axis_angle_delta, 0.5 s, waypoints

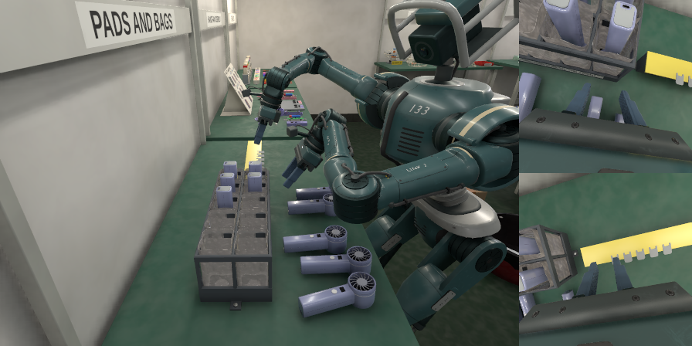R 470 -258 981, 32 -6 -94, -18 -98 0, 28. L 412 -71 917, 56 -10 -82, -18 -98 0, 52. Base. Camera 620 726 1351, -14 -88 -45, -99 16 -2

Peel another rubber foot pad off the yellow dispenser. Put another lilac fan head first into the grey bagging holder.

right position: -2.6 -11.3 -5.6; rotation: -0.41 -0.91 -0.07 0.5
left position: -4.1 -3.8 -1.7; rotation: 0.16 0.99 0.00 34.5
base: 0.0 0.0 0.0
